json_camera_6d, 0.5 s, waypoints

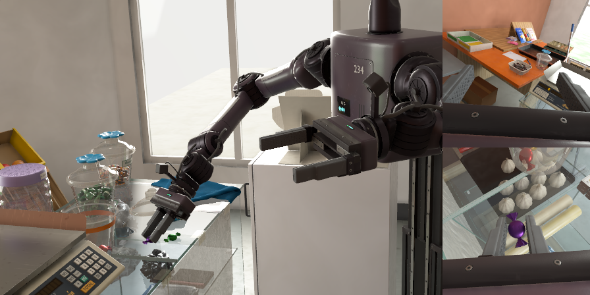R -173 217 1602, -54 79 -30, -66 -16 74, 25. L 89 14 926, -94 20 -27, -33 -35 88, 110. Base. Camera 638, -6 -96 -26
{"right": {"position": [-0.173, 0.217, 1.602], "rotation": [-0.529, -0.595, -0.605, -0.657, -0.164, 0.736], "gripper": 0.025}, "left": {"position": [0.089, 0.014, 0.926], "rotation": [-0.083, -0.913, -0.400, -0.327, -0.354, 0.876], "gripper": 0.110}, "base": [0.000, 0.000, 0.000]}

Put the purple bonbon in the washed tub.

{"right": {"position": [-0.225, 0.094, 1.550], "rotation": [-0.736, -0.372, -0.566, -0.544, -0.174, 0.821], "gripper": 0.021}, "left": {"position": [0.089, 0.015, 0.926], "rotation": [-0.083, -0.913, -0.400, -0.326, -0.354, 0.876], "gripper": 0.110}, "base": [0.000, 0.000, 0.000]}
